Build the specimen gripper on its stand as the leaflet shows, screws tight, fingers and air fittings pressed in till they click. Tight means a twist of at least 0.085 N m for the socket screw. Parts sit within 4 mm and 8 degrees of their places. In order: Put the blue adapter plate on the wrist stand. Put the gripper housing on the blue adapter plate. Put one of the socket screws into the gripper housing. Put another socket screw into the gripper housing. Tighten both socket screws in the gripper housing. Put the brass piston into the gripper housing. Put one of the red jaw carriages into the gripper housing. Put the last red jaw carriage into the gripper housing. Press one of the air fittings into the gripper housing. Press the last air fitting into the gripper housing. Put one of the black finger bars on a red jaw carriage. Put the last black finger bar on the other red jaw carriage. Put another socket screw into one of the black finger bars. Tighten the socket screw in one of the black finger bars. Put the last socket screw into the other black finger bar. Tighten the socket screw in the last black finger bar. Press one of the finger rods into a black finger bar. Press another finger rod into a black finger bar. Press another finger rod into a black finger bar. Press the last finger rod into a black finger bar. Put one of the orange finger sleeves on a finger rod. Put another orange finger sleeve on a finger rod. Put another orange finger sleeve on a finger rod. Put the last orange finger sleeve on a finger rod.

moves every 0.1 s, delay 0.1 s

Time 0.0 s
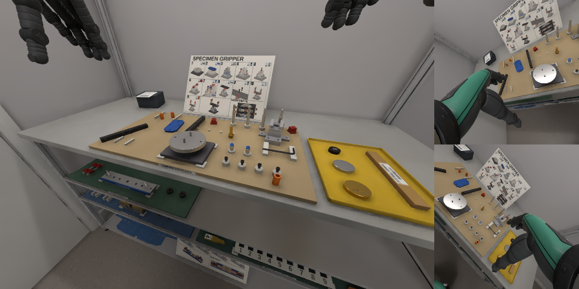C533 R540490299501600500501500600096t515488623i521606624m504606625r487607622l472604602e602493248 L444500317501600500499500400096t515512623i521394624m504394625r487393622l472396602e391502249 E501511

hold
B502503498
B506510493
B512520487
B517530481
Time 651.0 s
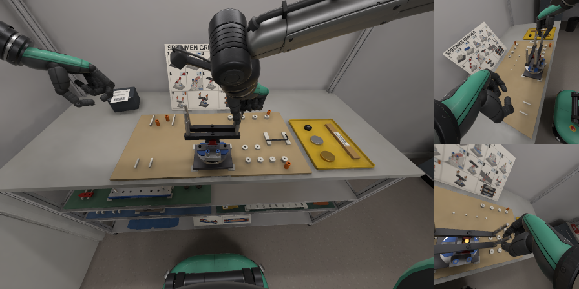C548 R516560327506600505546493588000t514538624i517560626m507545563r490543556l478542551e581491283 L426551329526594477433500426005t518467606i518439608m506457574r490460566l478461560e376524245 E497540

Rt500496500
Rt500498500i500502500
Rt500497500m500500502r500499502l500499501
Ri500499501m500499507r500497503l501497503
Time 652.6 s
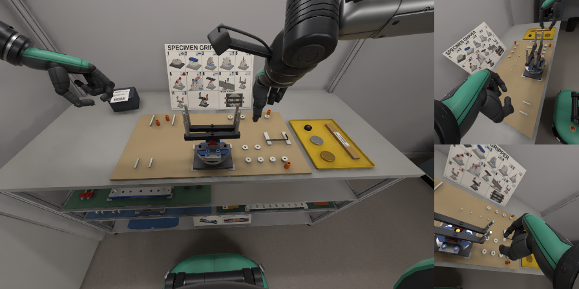C548 R527555326497600502514499599011t515528624i516565625m506543574r490540566l478539559e606499270 L426551329526594477433500426005t518467606i518439608m506457574r490460566l478461560e376524245 E497540

R538512495497471507500e541548453
R538512495497471506500e529545457
R538512496497471506500
R538513496497471506500
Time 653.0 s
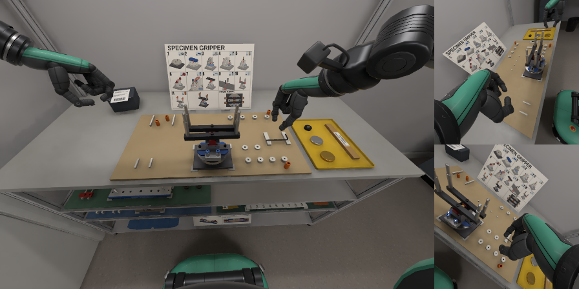C548 R543560323487599494471502596011t515528624i516565625m506543575r490540566l478539559e624520251 L426551329526594477433500426005t518467606i518439608m506457574r490460566l478461560e376524245 E497540

R537513496498471506500
R533517497499474506500
R527523497499477505500
R517535498499485503500
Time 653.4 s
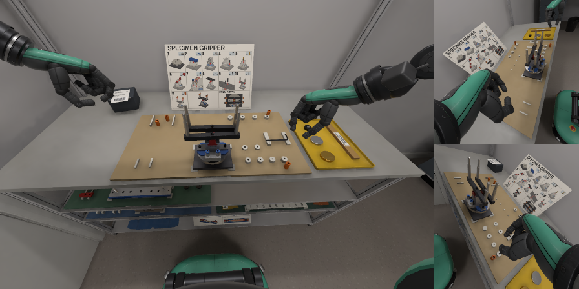C548 R558566322482597485435499576011t515528624i516565625m506543575r490540566l478539559e628530241 L426551329526594477433500426005t518467606i518439608m506457574r490460566l478461560e376524245 E497540

R507545500
R502549500
R500548500
R500539499
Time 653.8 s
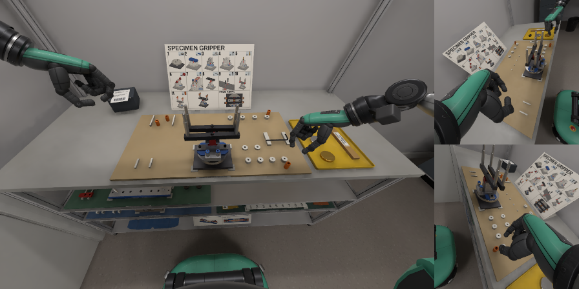C548 R562584322481596482426498567011t515528624i516565625m506543575r490540566l478539559e628532241 L426551329525594477433500426005t518467606i518439608m506457574r490460566l478461560e376524245 E497540

R500527500
R500514500
R499504499500500500500
hold
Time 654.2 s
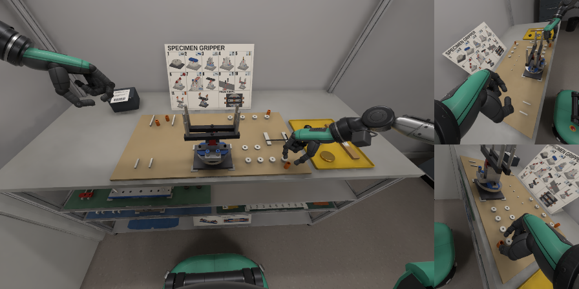C548 R562597322481596482426498567011t515528624i516565625m506543575r490540566l478539559e627533243 L426551329525594477433500426005t518467606i518439608m506457574r490460566l478461560e376524245 E497540

R500499500
hold
R500505500
R499511500
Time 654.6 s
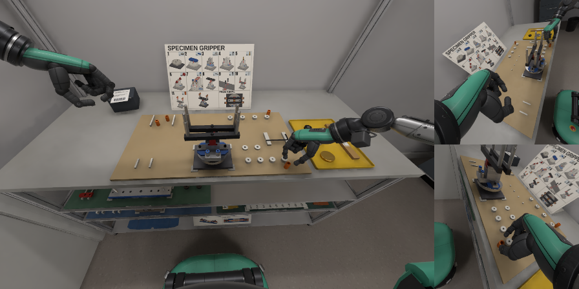C548 R562597322481596482426498567011t515528624i516565625m506543575r490540566l478539559e627533243 L426551329525594477433500426005t518467606i518439608m506457574r490460566l478461560e376524245 E497540

R499513499
R500513499500500499500
R500508500
R500503500
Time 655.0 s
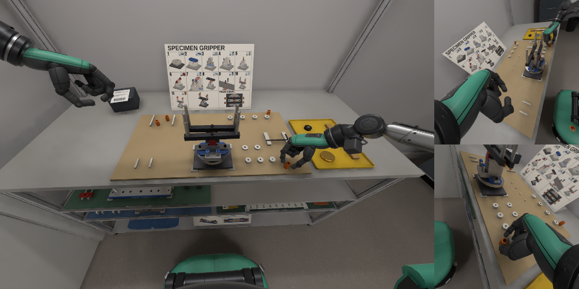C548 R562602321482597482426499567011t515528624i516565625m506543575r490540566l478539559e627533245 L426551329525594477433500426005t518467606i518439608m506457574r490460566l478461560e376524245 E497540

hold
Rt500502500i499499500
Rt500506500i500496500
hold
Rt500505500i500495500
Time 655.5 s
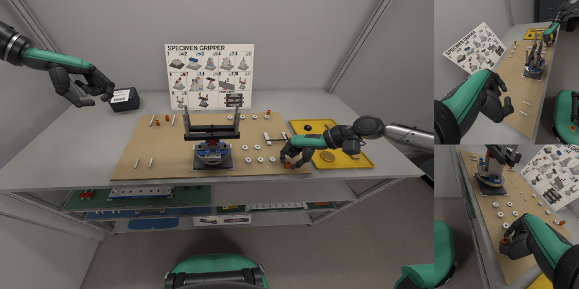C548 R562603322482597482426499567008t515530625i515564625m506543575r490540566l478539559e627533245 L426551329525594477433500426005t518467606i518439608m506457574r490460566l478461560e376524245 E497540

Rt500505500i500495500
Rt500502499i500498499
Rt501506498i501495498m500500498r500500499l501500499
Rt501510496i502491496m500500497r500500497l501501497
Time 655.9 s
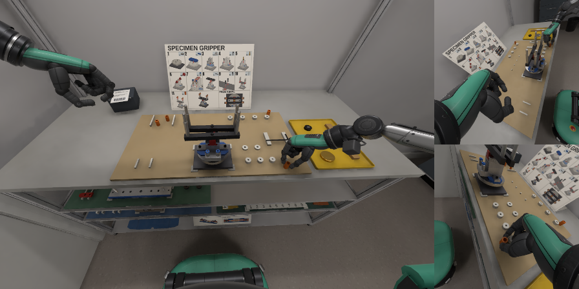C548 R562603322482597482426498567003t515534625i515561626m506543575r490540566l478539559e627533245 L426551329525594477433500426005t518467606i518439608m506457574r490460566l478461560e376524245 E497540

R500499500m500500497
R500495500t501510497m500500497r500500497l501500497
R500489500i501491498m500500497r500500497l500500498
R500487500m500500497l500500498
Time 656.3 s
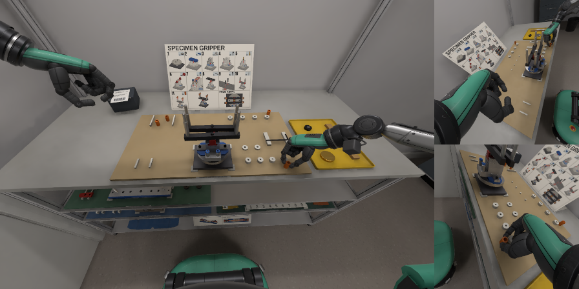C548 R562602322482597482426498567002t515535624i516560625m506543571r490540563l479540556e627533245 L426551329525594477433500426005t518467606i518439608m506457574r490460566l478461560e376524245 E497540

R500488500m500500497r500500497l500500498
R500492500
Rm500500497r500501497l500501498
hold
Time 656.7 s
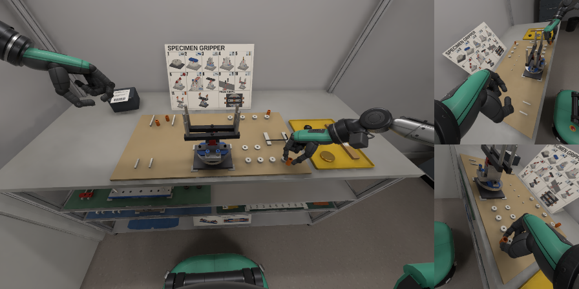C548 R562597322482597482426498567002t515535624i516560625m506544568r490540559l479540554e627533243 L426551329525594477433500426005t518467606i518439608m506457574r490460566l478461560e376524245 E497540

Rm500500497l500501498
R500499499m500500497r500501499
R500490499
R500479500m500501498r500501499l500501499
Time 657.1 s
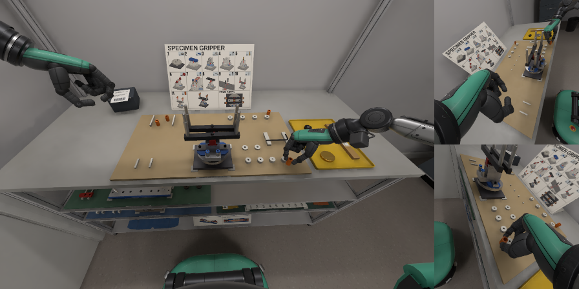C548 R562597321482597482426499567002t515535624i516560625m506544564r490541557l478541552e627533243 L426551329525594477433500426005t518467606i518439608m506457574r490460566l478461560e376524245 E497540

R500466500
R499454500
R488453504r499501499
R474458508500500501500
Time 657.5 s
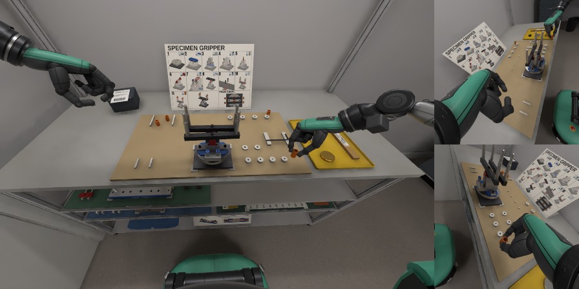C548 R562583321482597482426498567002t515535624i516560625m506545562r490542556l478542551e628532241 L426551329525594477433500426005t518467606i518439608m506457574r490460566l478461560e376524245 E497540

R463463512
R459467514500500501500
R457470514501500501500e487478530
R457470513
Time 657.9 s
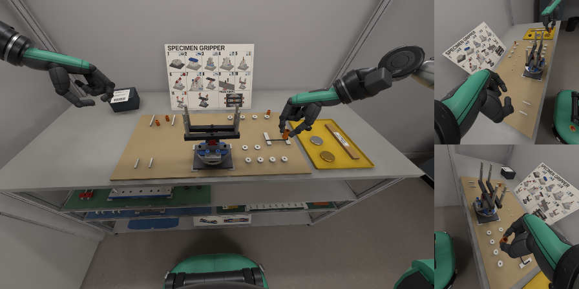C548 R548567326481597482426498567002t515535624i516560625m506545562r490542556l478542551e625526252 L426551329525594477433500426005t518467606i518439608m506457574r490460566l478461560e376524245 E497540

R457469513501500501500
R457470513501500502500
R458471513502500502500e477477527
R460472513
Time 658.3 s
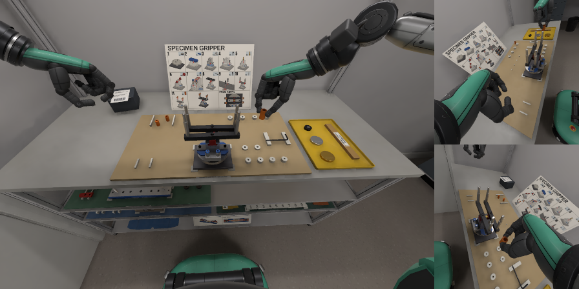C548 R530554332480597483426496567002t515535624i516560625m506545562r490543556l478542551e617516265 L426551329525594477433500426005t518467606i518439608m506457574r490460566l478461560e376524245 E497540

R468481510
R477493506
R488499503501500501500
hold
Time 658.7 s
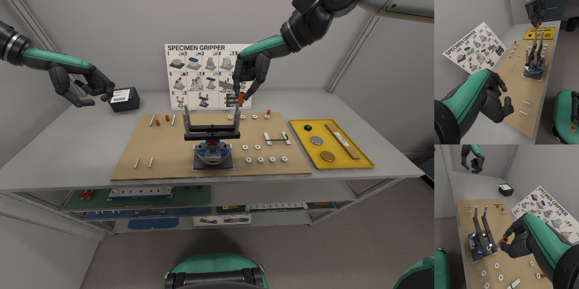C548 R516546336480597484425495566002t515535624i516560625m506545562r490543556l478542551e608509274 L426551329525594477433500426005t518467606i518439608m506457574r490460566l478461560e376524245 E497540

hold
hold
hold
hold
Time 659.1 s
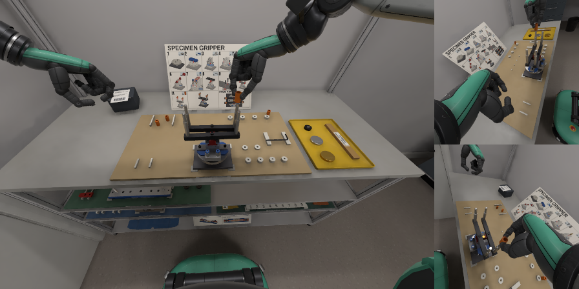C548 R515546336479597485425494566002t515535624i516560625m506545562r490543556l478542551e608509275 L426551329525594477433500426005t518467606i518439608m506457574r490460566l478461560e376524245 E497540

hold
R501502500
R501505500
R500506500
R500505500
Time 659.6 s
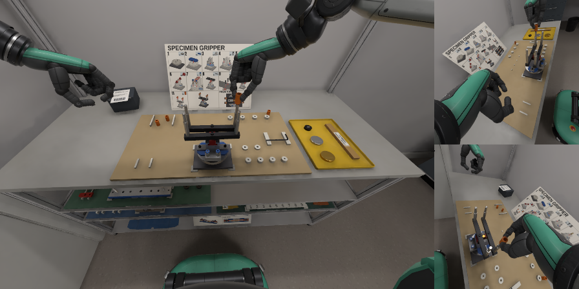C548 R515548336479597485425494566002t515535624i516560625m506545562r490543556l478542551e608510274 L426551329525594477433500426005t518467606i518439608m506457574r490460566l478461560e376524245 E497540

R500505500
R500505500
R500505499
R500505499
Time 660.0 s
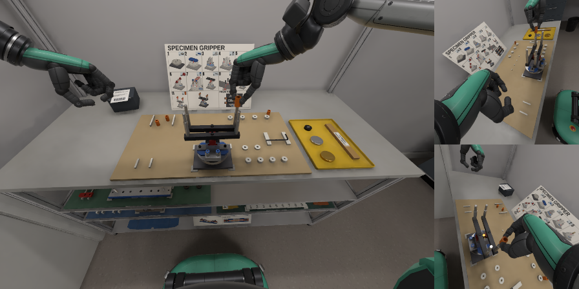C548 R515550336479597485425494566002t515535624i516560625m506545562r490543556l478542551e608510275 L426551329525594477433500426005t518467606i518439608m506457574r490460566l478461560e376524245 E497540

R500505500
R500505500
R500505500
R500504500t500508498i501490497r500501500
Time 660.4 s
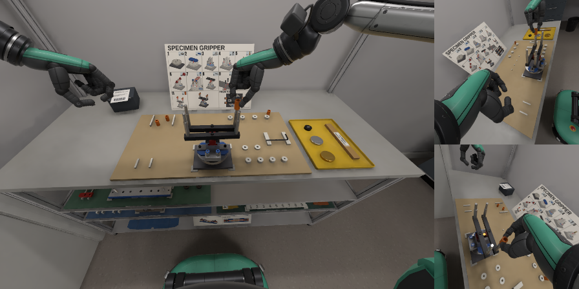C548 R515552336479597485425494566002t515535624i516560625m506545562r490543556l478542551e608511275 L426551329525594477433500426005t518467606i518439608m506457574r490460566l478461560e376524245 E497540

R500504499
R500505499
R500505500
R500505500
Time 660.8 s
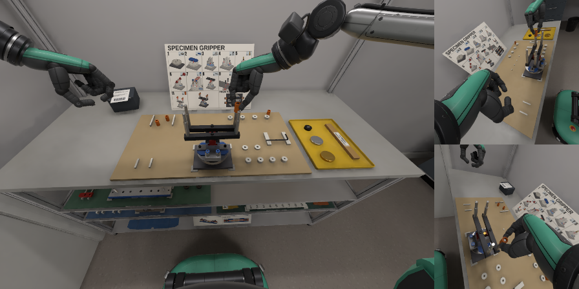C548 R515554336479597485425494566003t515534624i516560625m506545562r490543556l478542551e608512275 L426551329525594477433500426005t518467606i518439608m506457574r490460566l478461560e376524245 E497540

R500504500
hold
hold
hold
R500501500t501506498i501495498
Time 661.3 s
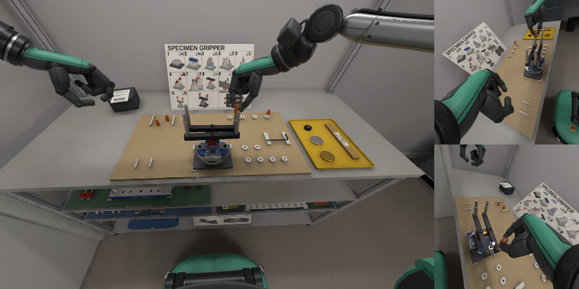C548 R515555336479597485426494566003t515534624i516559625m506545562r490543556l478542551e608513275 L426551329525594477433500426005t518467606i518439608m506457574r490460566l478461560e376524245 E497540

Rt500501500i500499500
Rt500499500i500501500
Rt500498500i500501500
Rt500498500i500502500
Rt500498500i499503500
Rt500497500i499504500
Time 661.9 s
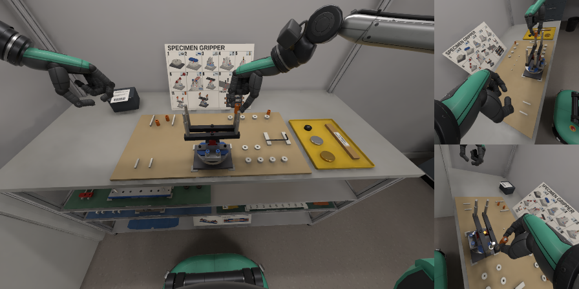C548 R515556336479597485425494566006t515532625i516562625m506545562r490543556l478542551e609513275 L426551329525594477433500426005t518467606i518439608m506457574r490460566l478461560e376524245 E497540

Rt500497500m500500502r500500503l500499501
Rm500499507r500497506l501498505
Rm500499505r500499504l500498504
Rm500499507r500498506l501499506
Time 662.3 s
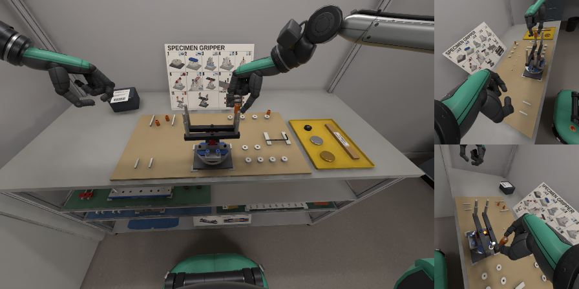C548 R515556336479597485425494566011t515529625i515566625m506544567r490541560l478540554e609513275 L426551329525594477433500426005t518467606i518439608m506457574r490460566l478461560e376524245 E497540

Rm500500505r500499505
Rm500500505r500498503l501500504
Rr500500502
Rm500500502
R501496500e499495499
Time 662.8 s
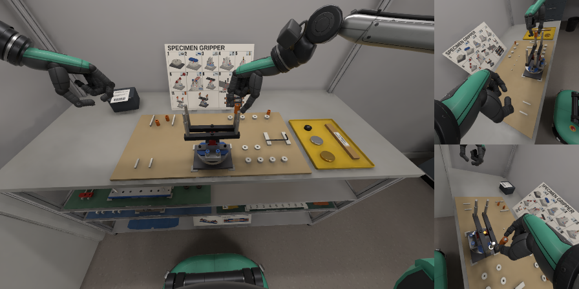C548 R515556336479597485425494566011t515529624i515566625m506543573r490540565l479539559e609513275 L426551329525594477433500426005t518467606i518439608m506457574r490460566l478461560e376524245 E497540

R502487502
R508483510501502499500
R519492524501506497500
R529500536502509496500
